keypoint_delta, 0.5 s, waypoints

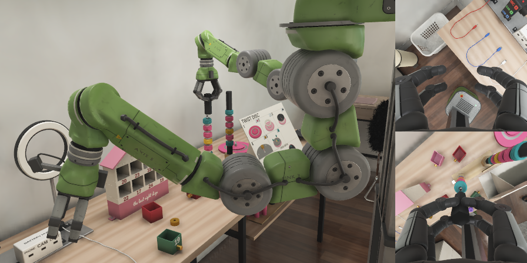R 33 310 1478, 0 100 -1, 93 0 37, 2, tips 19 -10 131, 18 8 131, -18 8 131, -18 -8 131. L -272 366 584, -34 94 -6, -18 0 98, 52, tips 18 34 133, 18 -33 133, -18 -34 133, -18 34 133. Base. Camera 674, -1 29 96, 100 4 0

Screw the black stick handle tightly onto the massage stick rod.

R495506516503500503494500499t500509494i501485490m501485490r500514491 L500500501499500504500500495t500500500i500500500m500500500r500501500 B500500500
